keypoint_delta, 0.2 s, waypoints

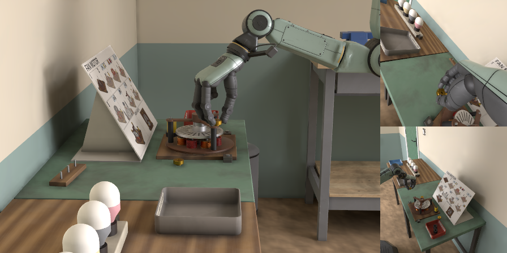R 65 375 1576, -1 100 0, -92 -1 -39, 17, tips 20 36 149, 31 72 150, 8 72 150, -14 51 68. Base. Camera 511, 0 25 97, 100 1 0

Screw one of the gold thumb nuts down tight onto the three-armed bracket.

R497495540487499501518500504t501518495i498490497m500491496r500499500 B500500500
